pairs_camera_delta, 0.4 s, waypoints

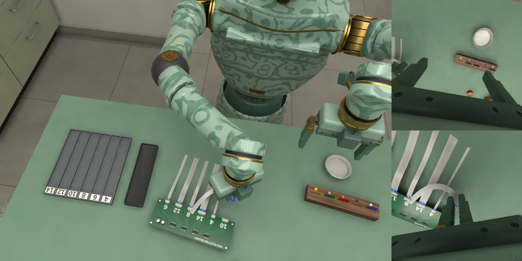R 87 156 775, -2 53 85, 90 -36 25, 10. L 294 38 689, -1 52 85, 97 21 -12, 110. Camera 784, 1 -52 -85

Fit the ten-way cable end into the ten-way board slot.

R: position x=-2 y=+14 z=-3 rotation rx=-5.6 ry=+15.6 rz=+23.0 grip=-5 | L: position x=+0 y=+0 z=+0
